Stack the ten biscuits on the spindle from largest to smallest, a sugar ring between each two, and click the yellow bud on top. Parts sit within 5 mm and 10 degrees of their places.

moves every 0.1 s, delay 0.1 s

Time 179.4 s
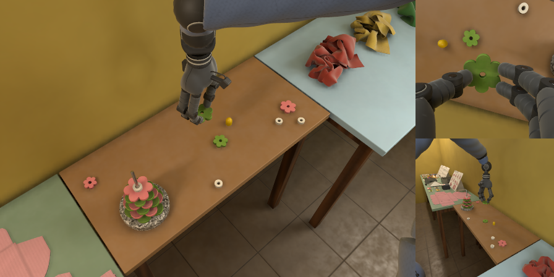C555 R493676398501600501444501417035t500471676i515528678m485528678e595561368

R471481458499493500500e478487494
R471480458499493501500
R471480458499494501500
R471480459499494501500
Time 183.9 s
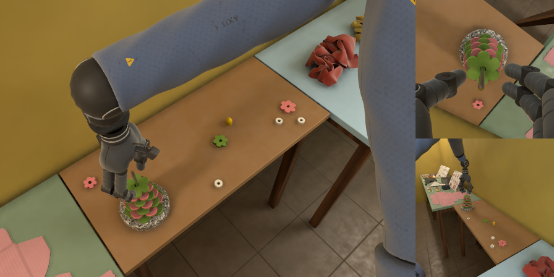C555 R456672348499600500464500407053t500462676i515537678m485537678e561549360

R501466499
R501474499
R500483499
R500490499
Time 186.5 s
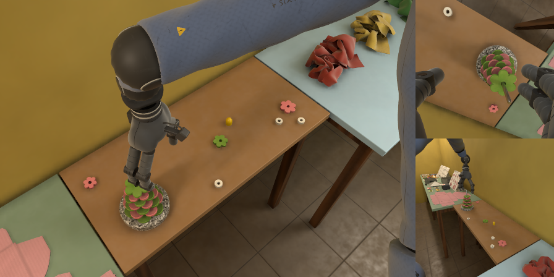C555 R474670355499600499454498411105t500431677i515559678m485559678e581554365

R524526507500505500500t500509500i500488500m500488500
R524526507500506500500t500509499i500488495m500488496
R524526507500506500500t500509500i500488490m500488490
R524526507500505500500t500510500i500487483m500488484
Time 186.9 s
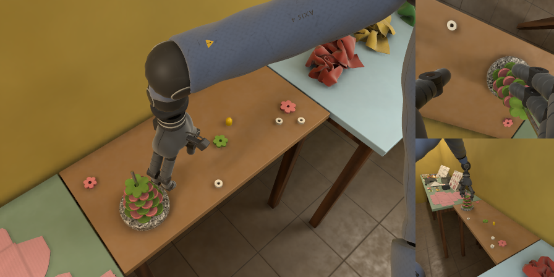C555 R485682358499600498447497415080t500442676i515543674m485544674e590565371

R524526508500505500500t500510500i500488486m500488485
R525526508500506500500t500511494i500489491m500489491
R525526508500506500500t500512489i500490497m500489497
R524526507500506500500t500512485i500494500m500494500
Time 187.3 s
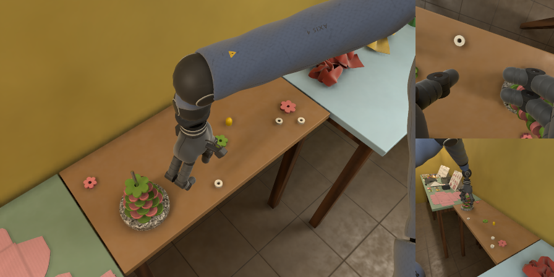C555 R495695362498600497440497420052t500455672i515529660m485530660e600573375

R524527507500506500500t500513487i500495500m500495500e517510502
R524527507500505500500t500510492i500498500e517507501
R522527507500504501500t500508497e514506500
R519528506500504501500t500506499
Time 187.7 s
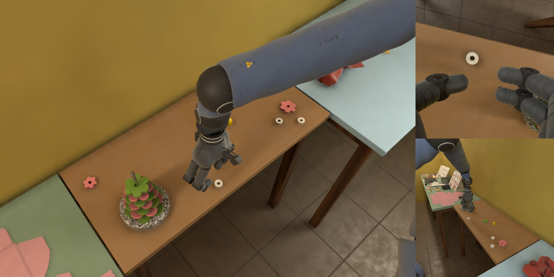C555 R504707366497600497434496425034t500469659i515525660m485525660e607577375

R515527504t500498502
R510523502500501500500t500503500
R506516501
R503510500
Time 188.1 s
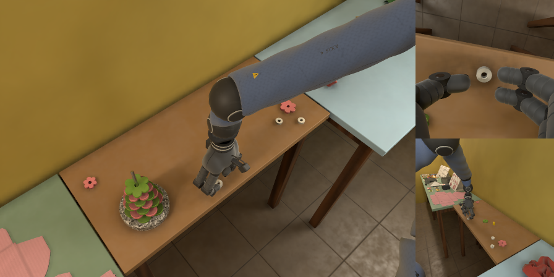C555 R509718367497600496432495427031t500472659i515525660m485525660e608580377

hold
hold
hold
hold
R500505499t500504500i500496500m500495500
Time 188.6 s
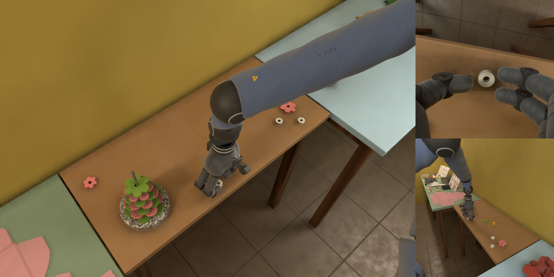C555 R509719367497600496432495427029t500473659i515525660m485525660e608581377

R499510498i500495500
R499508498t500504500i500495500m500495500
Rt500504500i500495500m500495500
Ri500495500m500495500
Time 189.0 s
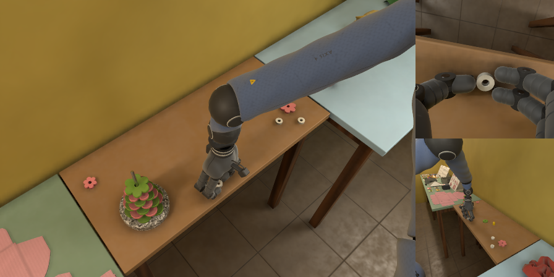C555 R509722367497600496432495427020t500478658i515520660m485520660e607583378

Rt500503500i500495500m500495500
Rt500503500i500495500m500495500
Rt500499500i500499500m500499500
Rt500502499i500498499m500498499
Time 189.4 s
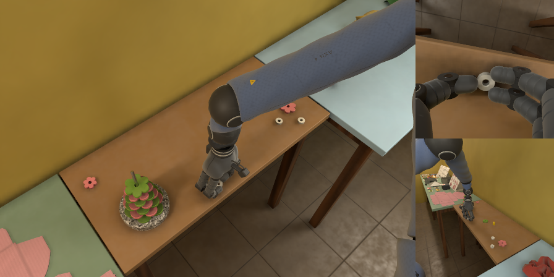C555 R509722367497600497432495427014t500479659i515516660m485515661e607583378

Rt500504497i500496497m500497497
Rt500507497i500495497m500495497
R501497499t500506497
R499489499t500507497i500494497m500494497
R497479498
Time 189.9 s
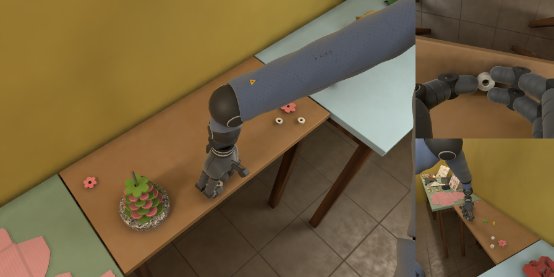C555 R508721367497600496432495427012t500481658i515516660m485515660e607582378

R490469495m500494498
R484462492i500493497
R477458491
R473458490
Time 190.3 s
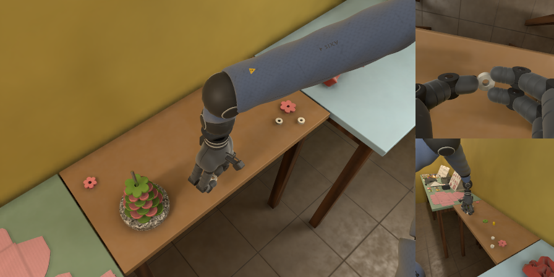C555 R502706365496600497432495427012t500481658i515516660m485515660e606579376

R470458489e480494501
R471460489e475489498
R471460488e475485496
R471459488500500500500
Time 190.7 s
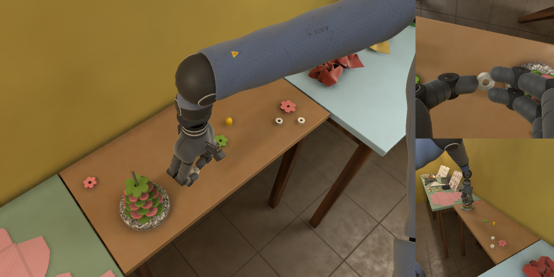C555 R489689360497600497432496427012t500481658i515516660m485515660e596573375

R470458488
R471459488
R470459489
R470459489
